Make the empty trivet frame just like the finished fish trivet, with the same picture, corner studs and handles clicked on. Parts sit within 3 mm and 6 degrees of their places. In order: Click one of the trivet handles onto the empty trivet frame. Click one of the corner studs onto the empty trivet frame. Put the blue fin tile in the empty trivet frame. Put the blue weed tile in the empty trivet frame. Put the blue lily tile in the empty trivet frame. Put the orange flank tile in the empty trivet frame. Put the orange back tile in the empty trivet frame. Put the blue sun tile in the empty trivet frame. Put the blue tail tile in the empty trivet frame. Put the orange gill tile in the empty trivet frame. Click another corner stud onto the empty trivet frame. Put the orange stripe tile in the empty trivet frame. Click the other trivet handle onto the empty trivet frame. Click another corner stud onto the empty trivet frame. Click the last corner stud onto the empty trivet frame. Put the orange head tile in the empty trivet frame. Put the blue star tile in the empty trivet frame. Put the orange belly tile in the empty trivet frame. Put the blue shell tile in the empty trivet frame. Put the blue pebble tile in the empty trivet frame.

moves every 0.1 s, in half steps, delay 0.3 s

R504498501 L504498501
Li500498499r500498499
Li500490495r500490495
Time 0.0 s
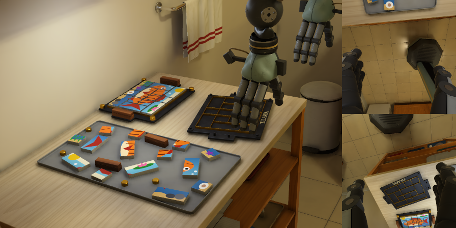C526 R593624592500600501435501424126t500425645i523574647m500574647r477574647e649522634 L543631516500600501565499576126t500576645i523426647m500426647r477426647e575529454

Li500486493r500486493
Li500480489r500480489
Li500485491r500485491
Li500487491r500487491
Li500491493r500491493
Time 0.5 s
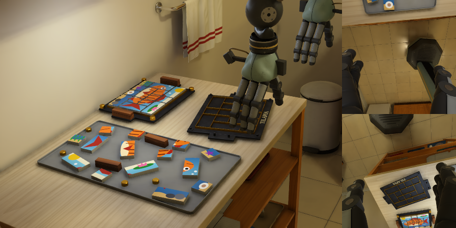C526 R593624592500600501435501424126t500425645i523574647m500574647r477574647e649522634 L543631516500600501565499576126t500576645i523415642m500426647r477415642e575529454

hold
hold
R502504498 L502502498
R502518498e496520497 L502516498e498518502
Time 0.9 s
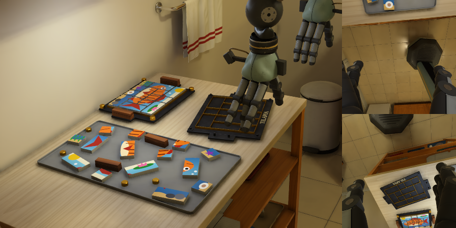C526 R593624592500600501435501424126t500425645i523574647m500574647r477574647e649522634 L543631516500600501565499576126t500576645i523398630m500426647r477398630e575529454

R504534501e498538500 L504534501e498536502
R504546501e498548500 L504546501e495546503
R502548500e496548499 L502548500e495546503
R504548501e496548499 L502546500e496546501
